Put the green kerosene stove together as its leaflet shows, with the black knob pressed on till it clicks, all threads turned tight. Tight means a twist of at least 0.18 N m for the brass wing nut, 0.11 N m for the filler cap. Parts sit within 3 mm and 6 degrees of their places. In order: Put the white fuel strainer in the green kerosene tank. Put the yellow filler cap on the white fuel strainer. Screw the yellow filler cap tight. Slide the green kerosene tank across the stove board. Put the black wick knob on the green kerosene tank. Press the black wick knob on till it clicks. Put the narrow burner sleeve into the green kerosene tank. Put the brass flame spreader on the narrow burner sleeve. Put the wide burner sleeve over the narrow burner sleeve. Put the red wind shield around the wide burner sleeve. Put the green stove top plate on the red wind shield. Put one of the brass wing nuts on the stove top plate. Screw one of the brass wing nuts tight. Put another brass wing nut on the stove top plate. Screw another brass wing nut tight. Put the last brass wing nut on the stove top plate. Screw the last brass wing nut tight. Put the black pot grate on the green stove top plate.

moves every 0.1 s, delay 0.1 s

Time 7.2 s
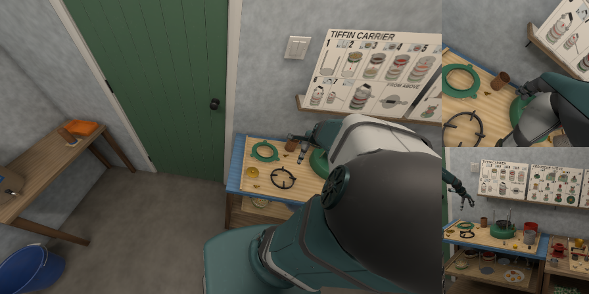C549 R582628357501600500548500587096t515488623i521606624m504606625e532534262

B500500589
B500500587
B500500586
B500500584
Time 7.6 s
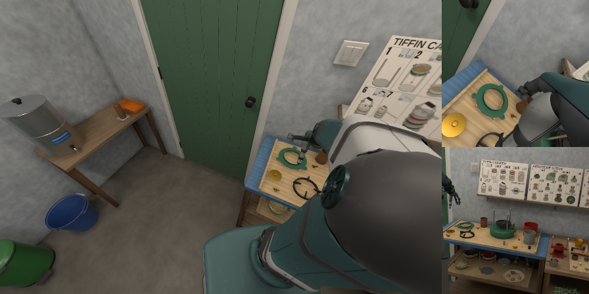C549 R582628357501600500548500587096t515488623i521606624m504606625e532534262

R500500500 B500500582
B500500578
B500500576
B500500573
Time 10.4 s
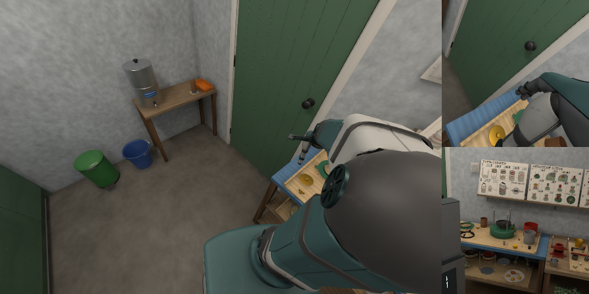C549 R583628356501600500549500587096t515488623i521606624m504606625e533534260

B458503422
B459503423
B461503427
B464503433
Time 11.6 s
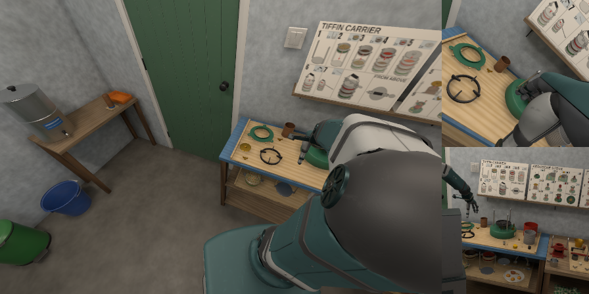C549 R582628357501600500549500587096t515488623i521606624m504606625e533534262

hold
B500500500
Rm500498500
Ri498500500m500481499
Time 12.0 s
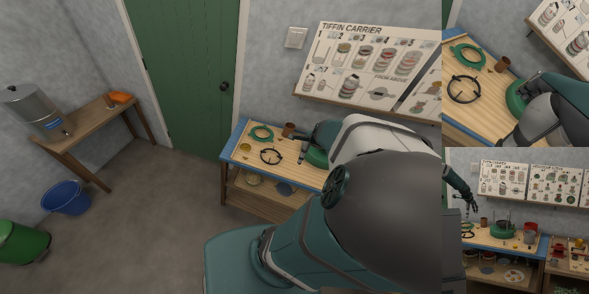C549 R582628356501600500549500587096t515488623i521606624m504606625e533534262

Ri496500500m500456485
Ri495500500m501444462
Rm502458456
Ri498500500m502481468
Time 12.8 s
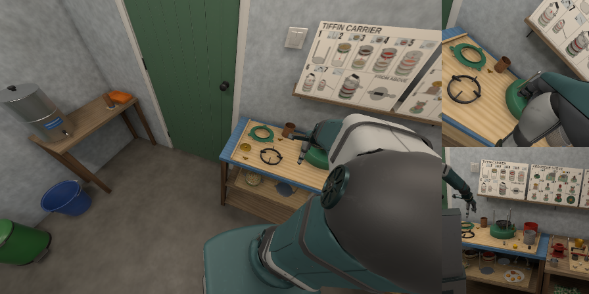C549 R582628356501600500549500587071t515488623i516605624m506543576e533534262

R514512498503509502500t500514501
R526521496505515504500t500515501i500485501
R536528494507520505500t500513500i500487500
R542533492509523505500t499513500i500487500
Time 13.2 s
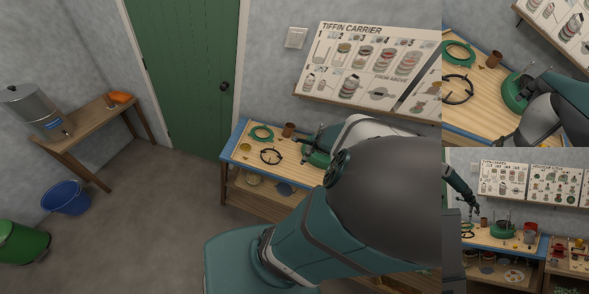C549 R592636356496600507565497576046t515505624i515588625m506543574e537533269

R546536491510525506500t500513500i500488500
R547537490510524505500t500505500i500496500
R548537490511524505500t501515498i501485498m500500498
R548537490511523505500t500502500i500497500m500500501
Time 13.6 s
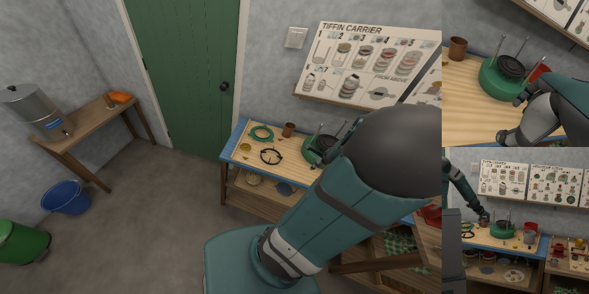C549 R610651353492597523587495548028t515517624i515576625m506544574e550536282

R548537489511523504500t500502500m500500501
R547538489512522504500m500500501
R547538489512521503500
R545536490512520503500
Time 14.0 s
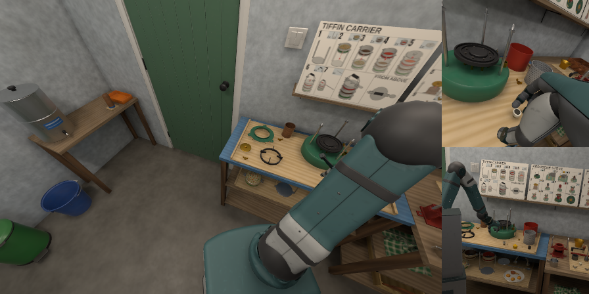C549 R629666351496591541598497518025t515519624i515575625m506543574e569544294

R543534490511518503500
R535528491509515502500
R526521493507511501500
R515512495505507500500
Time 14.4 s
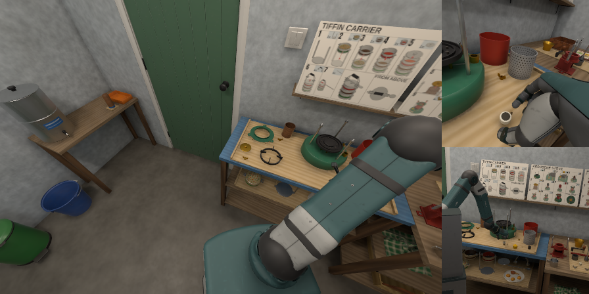C549 R643678349502585553600500497025t515519624i515575625m506543574e583555299

R507505497502503500500
hold
hold
R501500500
R503504505500499500500
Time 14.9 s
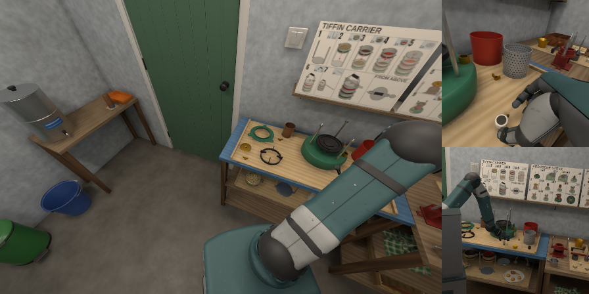C549 R645679348503584555600500494025t515519624i515575625m506543574e585556299

R504508510500498500500
R505511511
R504513509500499500500
R502513505
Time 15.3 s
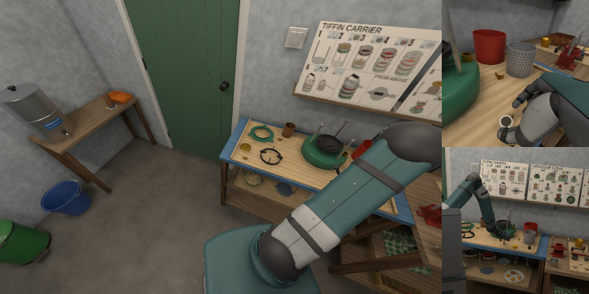C549 R647683352502584555600500496025t515519624i515575625m506543574e588560302

R500512502
R500507500
hold
hold
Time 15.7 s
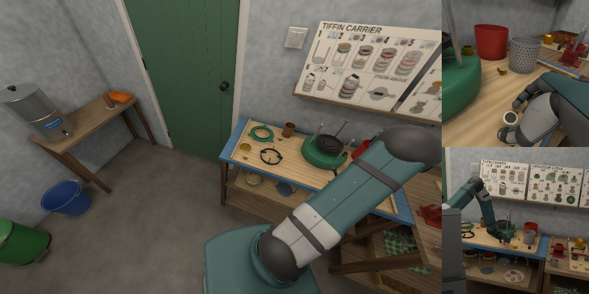C549 R647687353502584555600500496025t515519624i515575625m506543574e590563304

hold
Rt500505500i500495500
hold
Rt500505500i500495500
Rt500504500i500495500
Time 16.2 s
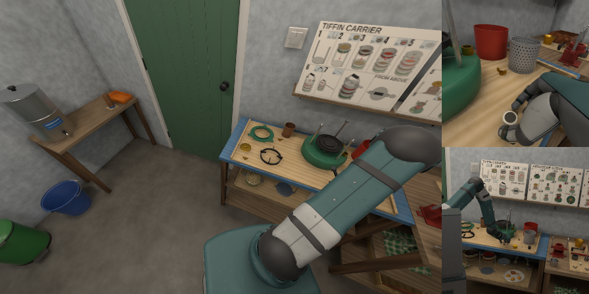C549 R647687353502584555600500496019t515523624i515571625m506543574e590563304

Rt500504500i500495500
Ri500495500
Rt500504500i500495500
Rt499504500i500495500
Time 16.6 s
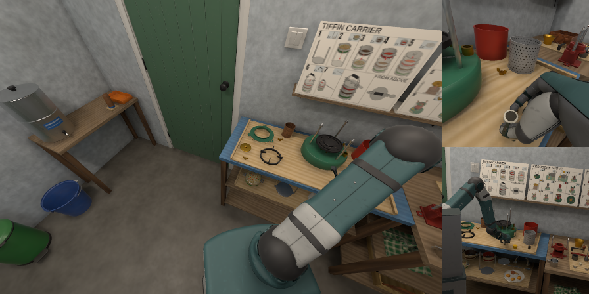C549 R647687353502584555600500496012t516527624i515565626m506543574e590563304

Ri500494500
Rt500503499i500495499
Rt501507498i501492497m500500497
Rt501512497i502489496
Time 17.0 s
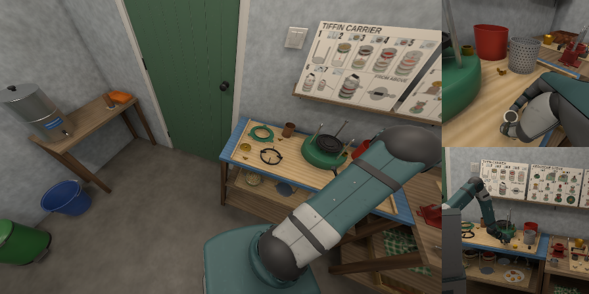C549 R647687353502584555600500496011t515528624i515563626m506543574e590563304

Rm500500497
Rt501514497i502489497m500500497
Rm500500497
Ri501488496m500500497
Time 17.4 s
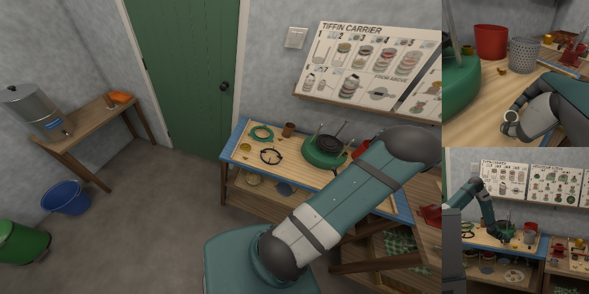C549 R647687353502584555600500496009t515529624i516563625m506544570e590563304

Rt501513496m500500497
R500494501i502487496m500500497
R502483503500499500500m500500497
R509475512m500500497
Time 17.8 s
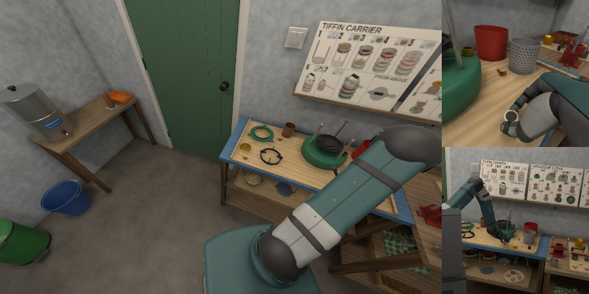C549 R647684353502584555600500496009t515529624i515563625m506544566e588561303

R519474525500498500500
R527475537500497500500
R532474542500497500500m500501498
R533473544500497500500
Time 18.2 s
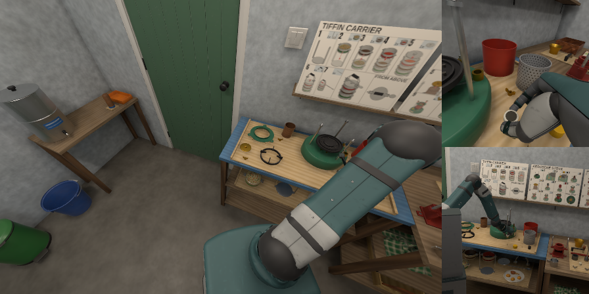C549 R657673367500584555600500500009t515529624i516563625m507544564e586560304

R532473544500497500500
R528476542500497499500
R522480538500497499500
R514490529
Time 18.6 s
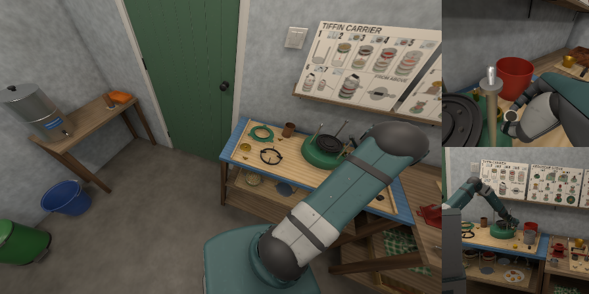C549 R669663385497584554600500505010t515529624i516563625m507545562e588565309

R508503516500499500500
R503509506
R501506502501500499500
hold
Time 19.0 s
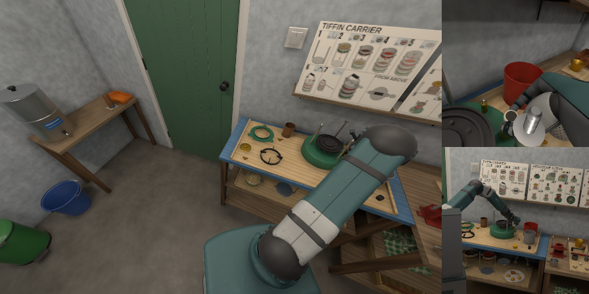C549 R671665389497584554600500506010t515529624i516563625m507545562e590569312

hold
hold
R497500500
R496500501499500501500
R497500501
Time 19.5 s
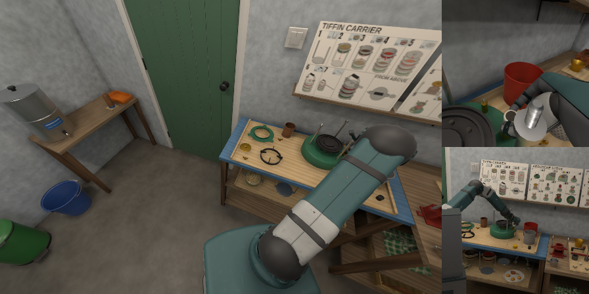C549 R670665389497584555600500506010t515529624i516563625m507545562e589569312

hold
R499500500500500500500
hold
hold
R500499501
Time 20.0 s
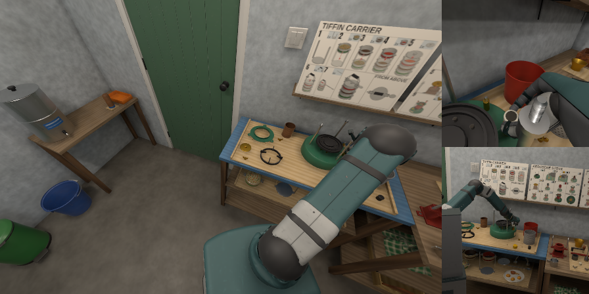C549 R670665390496584554600501506010t515529624i516563625m507545562e589568312

R500499501500499499500
R500500501
R500502500
R500506500
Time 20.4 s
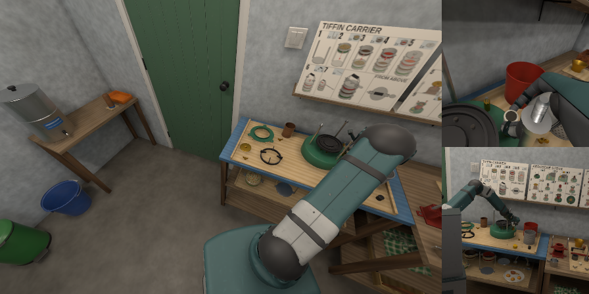C549 R670665390496584554600500507010t515529624i516563625m507545562e589569312

R500509500
R500509500
R500508500t502513496
R500505499
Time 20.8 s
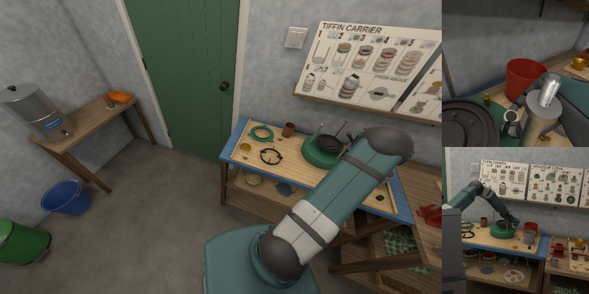C549 R670668390496584554600500507010t515529624i516563625m507545562e590571313

hold
R500500500
hold
Rt501510497i501490497
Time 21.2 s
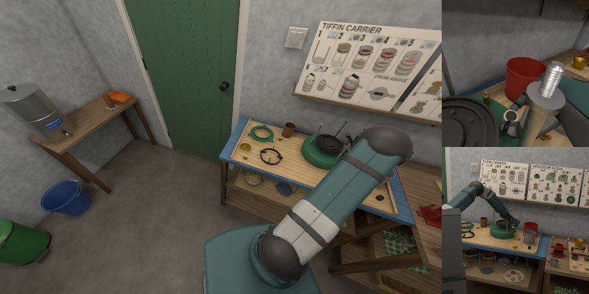C549 R670669390496584554600500507010t516529624i516563625m507545562e590571313

Rt500503499i500497499
Rt500499500i500501500
Rt500497500i500503500
Rt500495500i500505500
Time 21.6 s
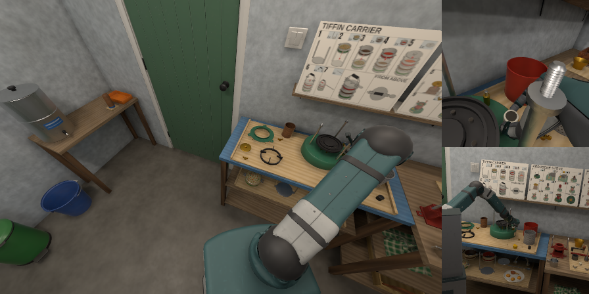C549 R670669390496584554600500507013t516527624i515565625m507545562e590571313

Rt500492500i500509500m500499505
Rt500495500i500507500m500499506
Rm500501507
Rt499499500m500500506
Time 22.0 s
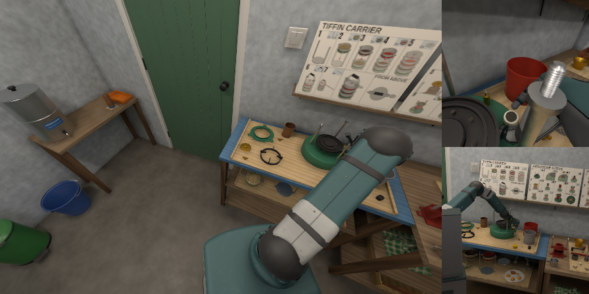C549 R670669390496584554600500507022t516521624i515573625m507544568e590571313

Rm500500505
Rm500499504
hold
hold
R500493500
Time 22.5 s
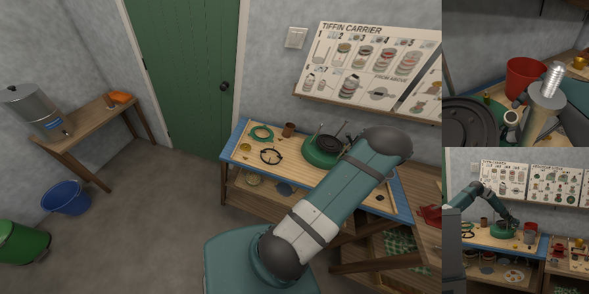C549 R670669390496584554600500507023t515521624i515573625m507543574e590571313

R500487500
R500489499
hold
hold
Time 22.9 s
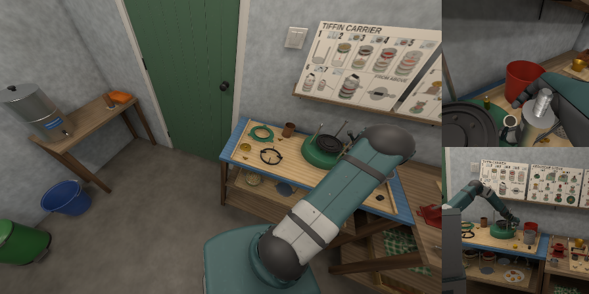C549 R670665390497584554600500507023t515520624i515573625m507543574e590569312

hold
R495499489500501500500
R489499477501502499500
R480498465501503499500
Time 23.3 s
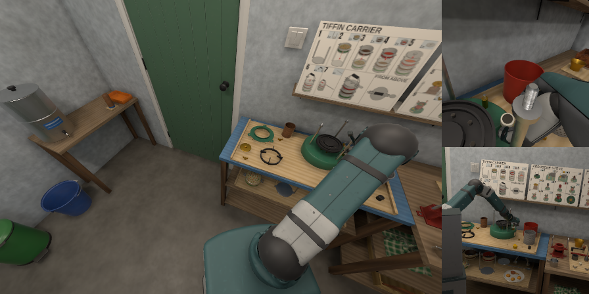C549 R668665385498584555600499505023t515520624i515573625m507543574e588566310

R472498461501502499500
R461495471501500499500
R451493486501496498500
R444491500501493498500
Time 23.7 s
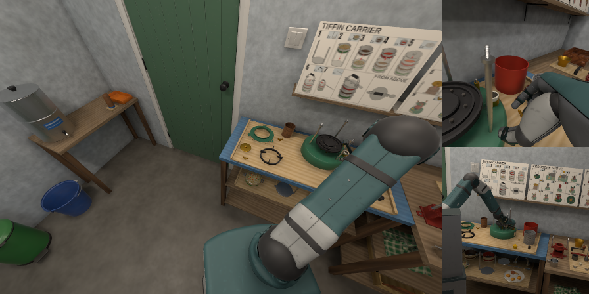C549 R653663373500583556600497506023t515520624i515573625m507543574e580555304

R443491507501492499500
R445491510501492500500
R450492510501492500500
R461493509501493499500
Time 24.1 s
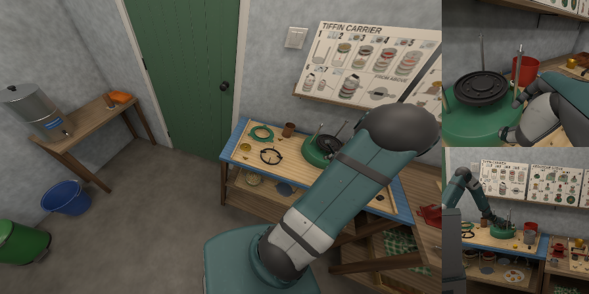C549 R631659375495582557599495516023t515520624i515573625m507543574e570548302

R472496507500495500500
R485498504500497500500
hold
R498500502
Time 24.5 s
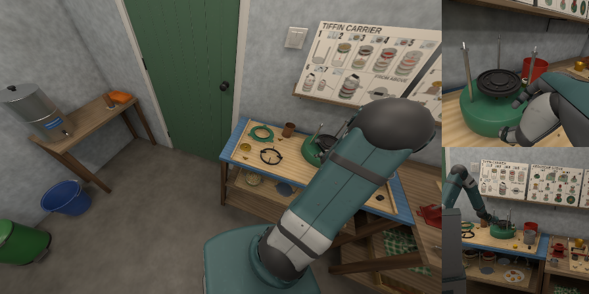C549 R623658377493582557598494521023t515520624i515573625m507543574e566546301

hold
hold
hold
B500500498
B500500493
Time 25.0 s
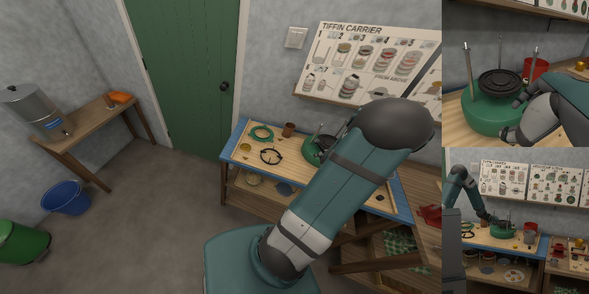C549 R623658377493582557598494521023t515520624i515573625m507543574e566546301

B500500484
B500500475
R501500499 B500500466
B500500459
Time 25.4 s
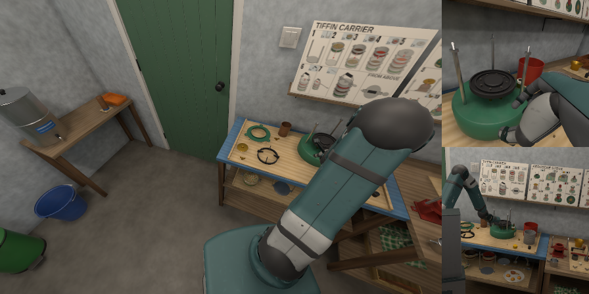C549 R623658377493582557598494521023t515520624i515573625m507543574e567546301

B500500452
B500500445
B500500438
R501500499 B500500433
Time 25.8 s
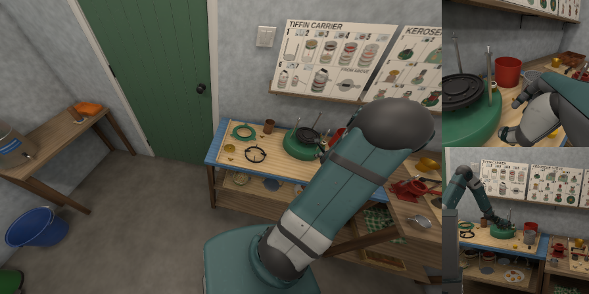C549 R623658377493582557598494521023t515520624i515573625m507543574e567546300

B500500428
B500500423
B500500420
B500500418
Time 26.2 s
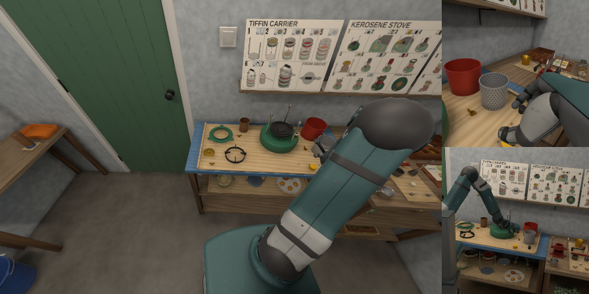C549 R623658377493582557598494521023t515520624i515573625m507543574e568546300

B500500416
B500500414
B500500414
B500500415
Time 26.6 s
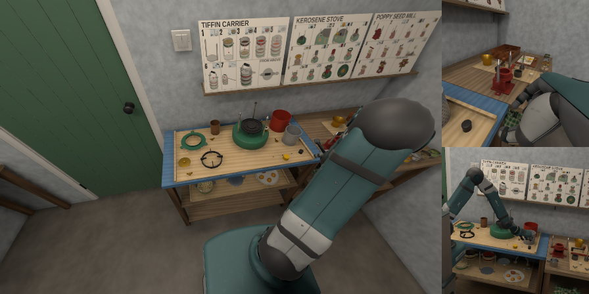C549 R623658377493582557598494521023t515520624i515573625m507543574e568546300

B500500417
B500500420
B500500423
B500500427
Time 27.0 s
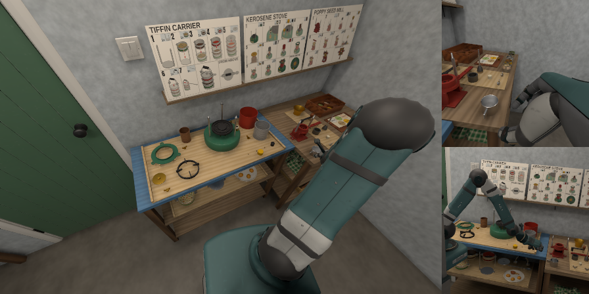C549 R623658377493582557598494521023t515520624i515573625m507543574e568546300

B500500433
B500500439
R500500500 B500500445
B500500451
